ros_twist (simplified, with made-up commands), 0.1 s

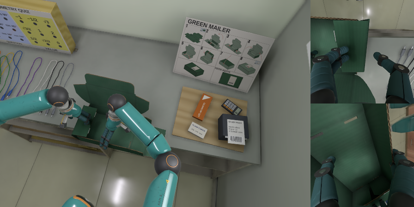R 470 -1 881, -29 11 -95, -89 33 31, 126, tips 0 -75 146, 12 74 147, -12 74 147. L 490 165 937, 2 0 -100, 0 100 0, 59, tips 0 36 145, 12 -40 146, -12 -40 147. Base. Camera 229 -230 1855, 41 7 -91, 23 -97 3

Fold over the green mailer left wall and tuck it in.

right_twist: {linear: {x: 0.000, y: 0.000, z: 0.000}, angular: {x: 0.00, y: 0.00, z: 0.00}}
right_gripper: {position: 0.116}
right_thumb: {thumb_x: 0.000, thumb_y: 0.000, thumb_z: 0.000}
right_index: {index_x: 0.000, index_y: 0.000, index_z: 0.000}
right_middle: {middle_x: 0.000, middle_y: 0.000, middle_z: 0.000}
left_twist: {linear: {x: -0.005, y: 0.077, z: -0.024}, angular: {x: 0.00, y: 0.00, z: 0.00}}
left_gripper: {position: 0.076}
left_thumb: {thumb_x: 0.000, thumb_y: -0.006, thumb_z: 0.010}
left_index: {index_x: 0.000, index_y: 0.017, index_z: 0.012}
left_middle: {middle_x: 0.000, middle_y: 0.052, middle_z: 0.007}
cmd_vel: {linear: {x: 0.000, y: 0.000}, angular: {z: 0.00}}
